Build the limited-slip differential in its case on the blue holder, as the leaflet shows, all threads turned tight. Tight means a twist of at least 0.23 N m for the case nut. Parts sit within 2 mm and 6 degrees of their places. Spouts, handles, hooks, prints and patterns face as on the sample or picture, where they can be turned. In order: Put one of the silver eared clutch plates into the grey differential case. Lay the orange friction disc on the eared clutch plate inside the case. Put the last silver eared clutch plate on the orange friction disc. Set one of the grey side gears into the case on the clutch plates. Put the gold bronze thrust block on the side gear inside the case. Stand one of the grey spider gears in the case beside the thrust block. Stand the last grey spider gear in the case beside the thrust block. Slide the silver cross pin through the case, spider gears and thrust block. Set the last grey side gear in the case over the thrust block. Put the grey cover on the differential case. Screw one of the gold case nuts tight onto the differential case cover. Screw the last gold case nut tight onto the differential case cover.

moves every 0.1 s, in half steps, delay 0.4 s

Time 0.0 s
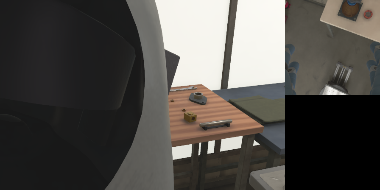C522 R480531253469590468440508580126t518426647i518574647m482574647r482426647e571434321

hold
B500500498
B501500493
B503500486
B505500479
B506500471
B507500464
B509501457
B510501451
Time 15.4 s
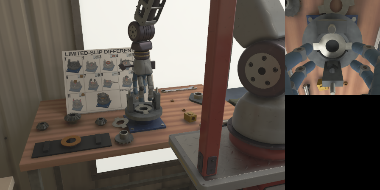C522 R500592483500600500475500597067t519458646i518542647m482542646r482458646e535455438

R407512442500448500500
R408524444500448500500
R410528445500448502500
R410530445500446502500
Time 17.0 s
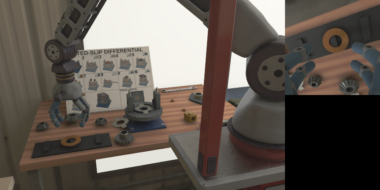C522 R436604444500600500400500504067t519458646i518542647m482542646r482458646e499472418

hold
hold
R500514500
R500528500498500498500
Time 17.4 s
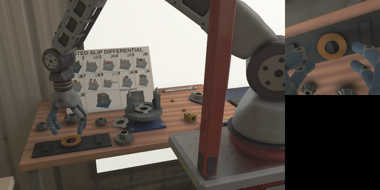C522 R434609443499600500400499503067t519458646i518542647m482542646r482458646e495477418

R500536500
R500534500
R500530500
R500528500
R500516500
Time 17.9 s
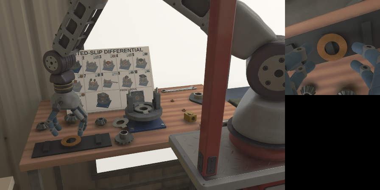C522 R434611443500600500400500503067t519458646i518542647m482542646r482458646e494478419

hold
hold
Rt500502500i500498500m500498500r500502500
Rt500505500i500495500m500495500r500505500
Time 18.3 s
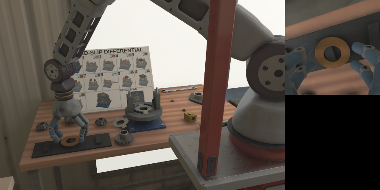C522 R435618443500600499400500503067t519458646i518542647m482542646r482458646e492483420

Rt500509500i500491500m500491500r500509500
Rt500511500i500489500m500489500r500511500
Rt500511500i500488500m500488500r500512500
Rt500510500i500489500m500488500r500511500
Rt500502500i500494499m500494499r500507499
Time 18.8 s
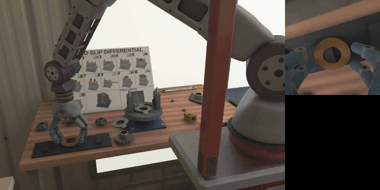C522 R434618443500600499400500503061t519461646i518539647m482539646r482461646e491483420

Rt500506498i500488497m500488497r500513497
R500500500t500510497i500482495m500482495r500519495
R502484500i500483495
R505464503500502500500r500519495
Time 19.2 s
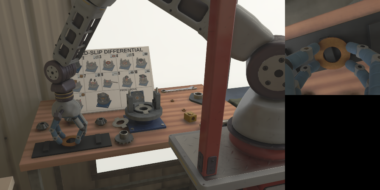C522 R434618443500600500400500503044t519471647i518531647m482532647r482467647e491483420

R518436512500506500500
R534422522500514500500
R558420534500526500500
R572428543500538500500
R585438552500544498500
R588444553500548498500
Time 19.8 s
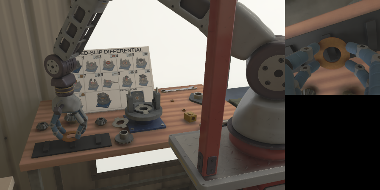C522 R436612444500600500400500505044t519471647i518531647m482532647r482467647e495478420

R592450554500548498500
R594454556500548500500
R594456556500548500500
R594456556500550500500
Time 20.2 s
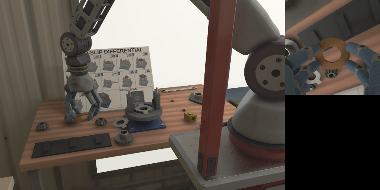C522 R449597452500600500404500528044t519471647i518531647m482532647r482467647e507465422

R594458556500550498500
R593462558500548498500
R595470559500546500500
R596484557500542500500
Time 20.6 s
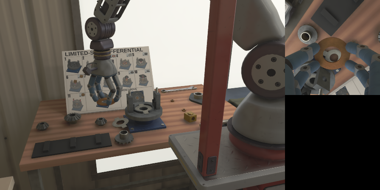C522 R468587463500600500419500558044t519471647i518531647m482532647r482467647e522456425

R585520550500534498500
R567556540500522498500
R537588525
R514596509500504500500
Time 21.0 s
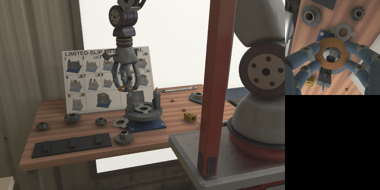C522 R487579475499600500443500582044t519471647i518531647m482532647r482467647e535450427

R500582500
R500558498
R498530500
hold
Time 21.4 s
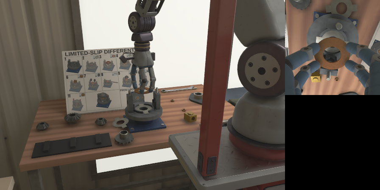C522 R501588483500600499458500591044t519471647i518531647m482532647r482467647e538452435

hold
R500498500
hold
R500504500
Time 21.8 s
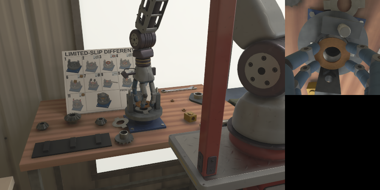C522 R501601483500600499459501591044t519471647i518531647m482532647r482467647e533459442

R500512502
R498518502498500502500
R498516502
R500510500
hold
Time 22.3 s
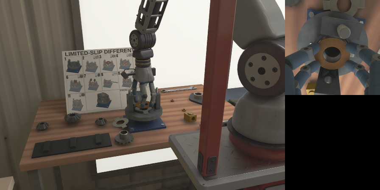C522 R501602483500600500459500591044t519471647i518531647m482532647r482467647e533459442

hold
Rm500483495r500519495
Rt499506498i500489497m500489497r500513497
Rt499497500i500499499m500499499r500503499
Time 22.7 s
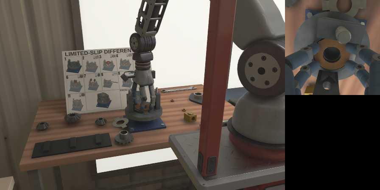C522 R501604484499600499459501591044t519471647i518531647m482531647r482467647e532461444

Rt499492500i500506500m500506500r500496500
Rt500491500i500508500m500507500r500495499
Rm500508500r500494500
Rm500507500r500495500
Ri500503500r500498500
Rm500501500
Rm500498500
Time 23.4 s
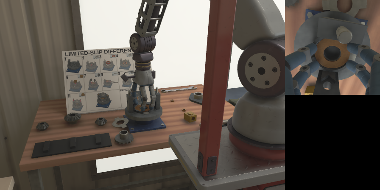C522 R501604483499600499459501591054t518464647i518534647m482534646r482465647e532461444

hold
Rr500501500
Ri500499500
hold
R500492500t500496500i500503500m500504500r500496500
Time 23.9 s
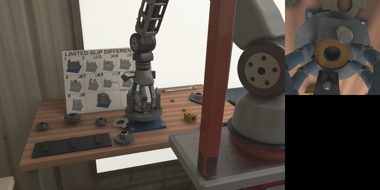C522 R501605483499600499459501591061t519462646i518539647m482539646r482461647e532461444

R500476500t500493500i500507500m500507500r500491500
R498450500t500490500i500510500m500510500r500489500
R492428498t500489500i500511500m500511500r500489500
R478414497t500489500i500512500m500512500r500489500
R457410492500500498500t500489500i500512500m500512500r500489500
R433428489500502498500t500489500i500512500m500512500r500489500
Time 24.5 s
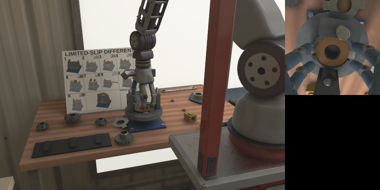C522 R501601483499600498459501591070t519457646i518543647m482543647r482456647e532460443

R409460485t500489500i500510500m500510500r500490500
R399502483500502500500
R400532481t500497500
R419562486
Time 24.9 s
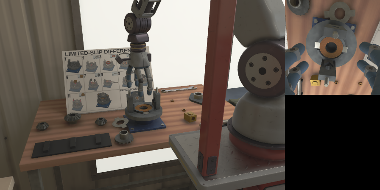C522 R495584482500600499459501591098t519443647i518557647m482557647r482443647e536453434

R445588491
R472602496502502500500
R488602499
R498588500
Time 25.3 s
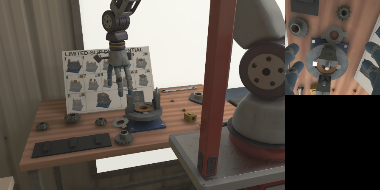C522 R475586479500600499460501592115t519434647i518565647m482564647r482435647e527456432

R500566500
R502540498
R500518500
hold
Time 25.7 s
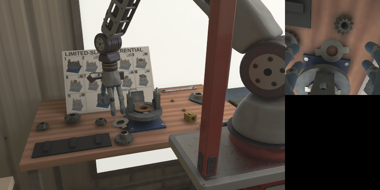C522 R470605478501600500461500592114t519434647i518565647m482565647r482435647e516468438

hold
hold
R500514500500498500500
R502530500
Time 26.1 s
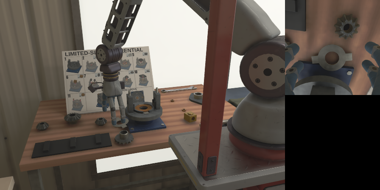C522 R470613478500600500461500592114t519434647i518565647m482565647r482435647e512473441

R506538501
R510534500
R512530501
R510526502
R506516501
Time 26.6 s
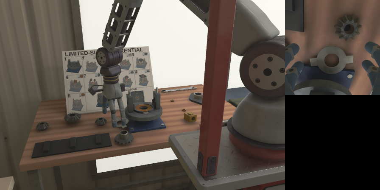C522 R470617478500600500460500592114t519434647i518565647m482565647r482435647e511475442

hold
hold
hold
Rt500503500i500499500m500499500r500501500
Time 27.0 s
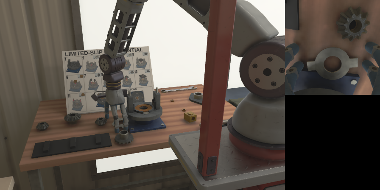C522 R472622479500600500460500592114t519434647i518565647m482565647r482435647e510479445

Rt500506500i500496500m500495500r500504500
Rt500509500i500493500m500492500r500508500
Rt500509500i500490500m500490500r500510500
Rt500500501i500497501m500497501r500503501
Rt500503501i500492501m500492501r500508501
Rt500507501i500487501m500485501r500514501
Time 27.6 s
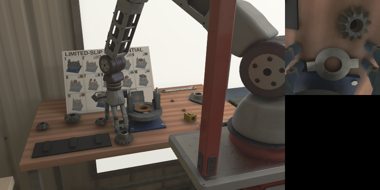C522 R472623479500600500460500592108t519439647i518563647m482562647r482438647e510479445

Rt500511501i500484501m500483501r500517501
hold
hold
hold
